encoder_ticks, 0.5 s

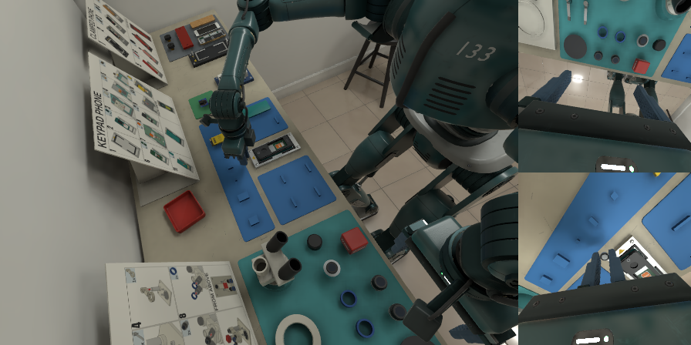R joints 85 39 -96 96 -95 81 -90, 480 -171 50, 1 0 -100, -55 -84 -1, 16. L joints -13 122 22 127 119 -77 44, 330 298 230, 0 0 -100, 0 -100 0, 110. Torso joints 341. Base. Camera 516 289 665, -8 -54 -84, -92 37 -15
3011,2494,953,3139,963,2964,1028,16,1904,3430,2303,3495,3405,1167,2546,110,341,0,0,2048

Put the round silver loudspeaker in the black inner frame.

3007,2590,933,3303,937,2957,749,15,1903,3431,2304,3495,3404,1167,2545,110,341,0,0,2048
